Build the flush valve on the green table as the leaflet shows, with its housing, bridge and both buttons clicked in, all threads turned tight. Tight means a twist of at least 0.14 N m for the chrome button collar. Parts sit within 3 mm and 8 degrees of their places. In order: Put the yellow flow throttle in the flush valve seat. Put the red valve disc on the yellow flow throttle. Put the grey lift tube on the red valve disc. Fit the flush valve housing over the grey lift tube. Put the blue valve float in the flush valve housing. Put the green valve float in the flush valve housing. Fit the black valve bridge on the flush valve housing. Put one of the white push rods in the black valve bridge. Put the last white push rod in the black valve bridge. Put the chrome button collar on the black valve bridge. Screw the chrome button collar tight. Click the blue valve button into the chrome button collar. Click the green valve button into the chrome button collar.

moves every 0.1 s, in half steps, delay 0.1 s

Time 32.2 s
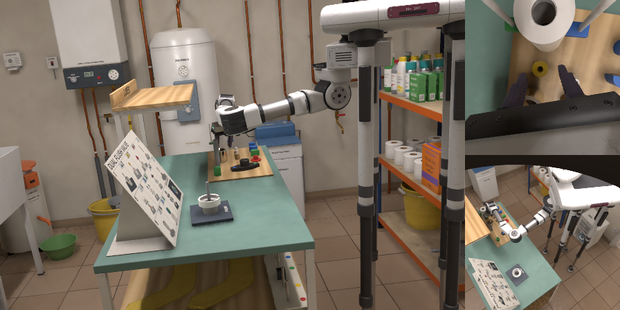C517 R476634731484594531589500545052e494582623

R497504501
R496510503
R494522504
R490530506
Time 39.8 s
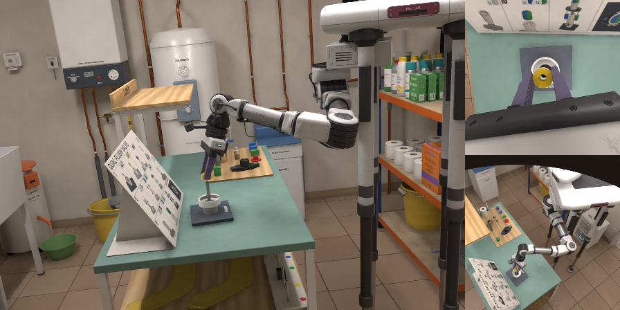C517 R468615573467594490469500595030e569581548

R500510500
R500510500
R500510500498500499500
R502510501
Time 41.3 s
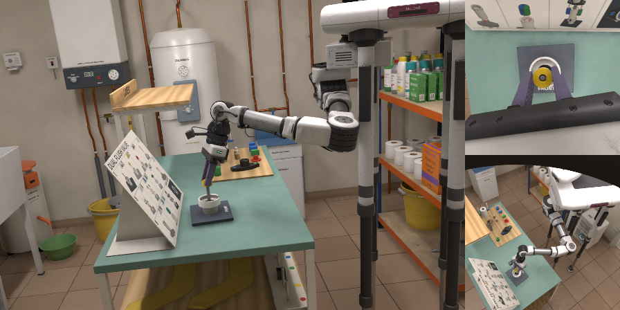C517 R468621573468594489469501595030e570584549

R499542502
R500540500
R500532500
R500520500
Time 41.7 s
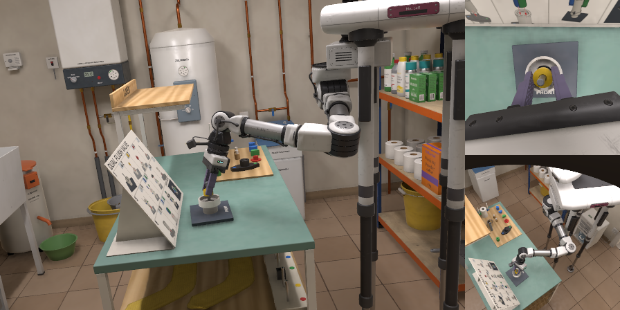C517 R468629573468594489469501595030e571588549

R501510503
R500502500500500500517
R500500500
hold
hold
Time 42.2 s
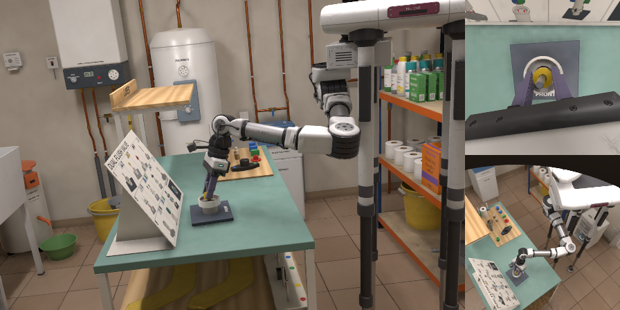C517 R468631573468594489469501595030e571589550

hold
hold
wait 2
R504492502
R511482505500500500495
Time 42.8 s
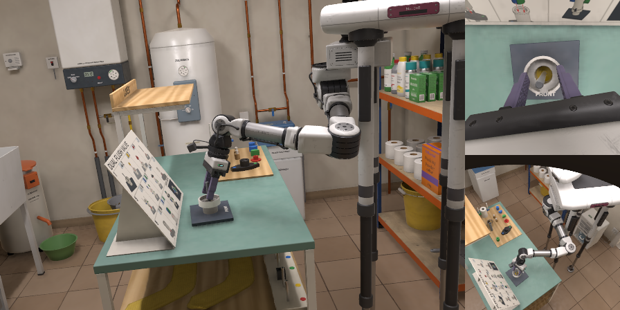C517 R468631573468594489469501595047e571589550

R523466511
R534456521501496503500
R542456545500492504500
R545462571500490504500
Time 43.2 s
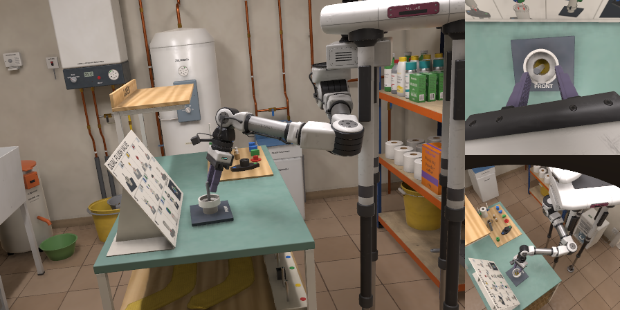C517 R472625576467594488468500595042e574587549

R536474594498490504500e477498502
R524482605497492505500
R512488611499496506500
R508490611499498506500
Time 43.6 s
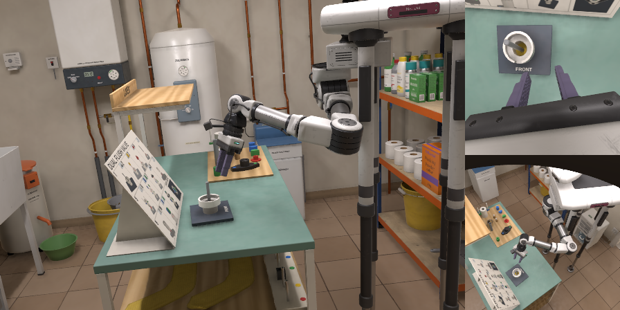C517 R480619593464592485461500592042e571586549

R503494611498498508500
R503496611496500507500e404470522
R502496610496500507500e396452529
R503496611498502508500e394436539
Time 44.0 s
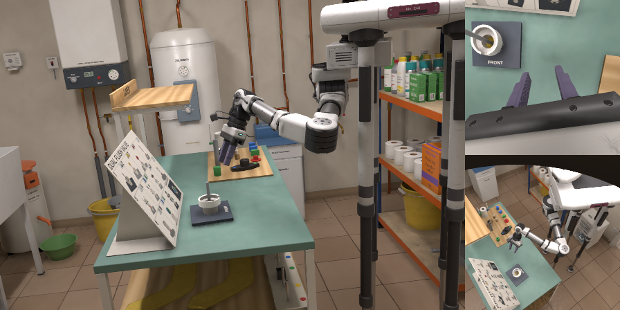C517 R481617616460590482460500592042e554583553

R505498612498502508500e390432551
R508496611498504508500e391422562
R511496610497506510500e394432579
R515498610497506510500e398430590
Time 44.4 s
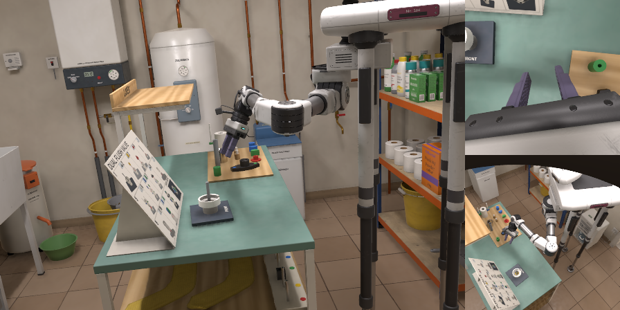C517 R482616639454587480461500592042e531569563

R522504609497508510500e405430607
R526498606497508510500e414432611
R534504604497510510500e424446623
R539506602497512510500e434452630
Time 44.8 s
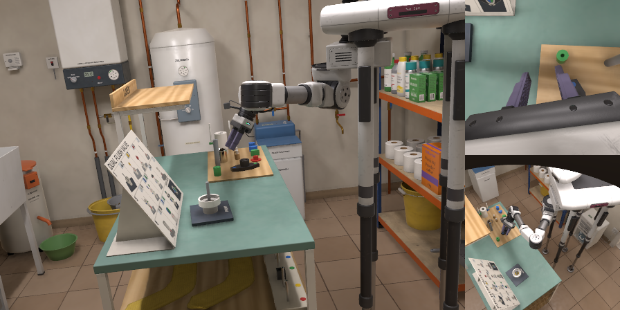C517 R486616662446582481466500594042e511554584

R544510600496514512500e441474634
R552512599496516512500e448494637
R558516595497518510500e462482640
R560520592497522510500e476482640
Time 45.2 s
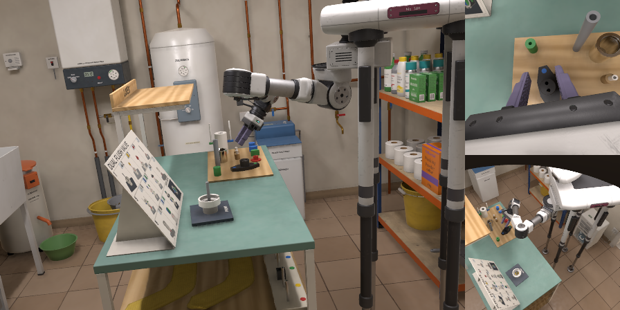C517 R495618683437576484475500597042e499548612

R562528586497524510500e483500634
R561536579500526509500
R550544561499524506500
R535548542500518504500
